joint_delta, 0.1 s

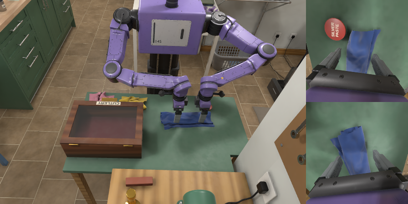R joints 60 12 99 95 -81 -116 28, 412 44 49, 0 0 -100, -100 0 0, 93. L joints 72 54 87 119 -79 -95 5, 407 175 49, 0 0 -100, 100 -1 0, 93. Torso joints 834. Base. Camera 1150 -117 931, -68 3 -73, 0 100 4

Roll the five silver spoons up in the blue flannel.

R472496504479462517474500 L478494491485465526487500 B500500500
